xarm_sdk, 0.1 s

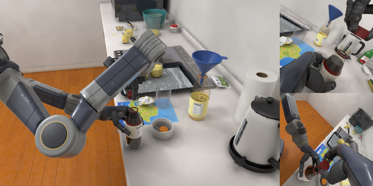R 382 -463 238, 0 0 -100, 58 82 0, 23, tips 15 29 124, 24 67 125, 6 67 125, -10 43 56, -22 42 51. L 382 -466 88, -14 -90 -40, -99 16 -2, 52, tips 20 -14 124, 22 -81 125, 5 -82 125, -12 -82 121, -28 -77 109. Camera -144 -864 678, 68 48 -55, 57 -82 -1
right.set_servo_cartesian([382.4, -463.1, 238.3, 179.9, 0.1, 144.6])
right.set_gripper_position(200)
right.move_thumb(15.4, 29.2, 123.8)
right.move_index(24.3, 67.2, 124.8)
right.move_middle(6.3, 66.5, 124.9)
right.move_ring(-10.2, 42.9, 56.2)
right.move_little(-21.9, 41.9, 51.3)
left.set_servo_cartesian([382.2, -466.0, 88.4, -176.5, -66.1, -102.4])
left.set_gripper_position(459)
left.move_thumb(19.6, -14.4, 124.2)
left.move_index(22.1, -80.9, 125.4)
left.move_middle(5.0, -81.7, 125.0)
left.move_ring(-11.9, -81.5, 121.2)
left.move_little(-27.8, -76.6, 109.0)

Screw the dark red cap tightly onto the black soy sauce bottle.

right.set_servo_cartesian([383.6, -464.7, 237.4, 179.8, 0.0, 144.6])
right.set_gripper_position(69)
right.move_thumb(19.1, 60.7, 110.0)
right.move_index(21.1, 49.0, 118.9)
right.move_middle(5.7, 50.2, 117.8)
right.move_ring(-10.6, 42.4, 55.7)
right.move_little(-21.2, 41.0, 52.0)
left.set_servo_cartesian([381.8, -464.6, 70.7, -179.9, -65.0, -99.1])
left.set_gripper_position(325)
left.move_thumb(20.2, -61.4, 107.2)
left.move_index(20.0, -52.5, 119.3)
left.move_middle(4.6, -65.8, 122.1)
left.move_ring(-12.0, -75.7, 121.3)
left.move_little(-27.8, -76.4, 109.0)
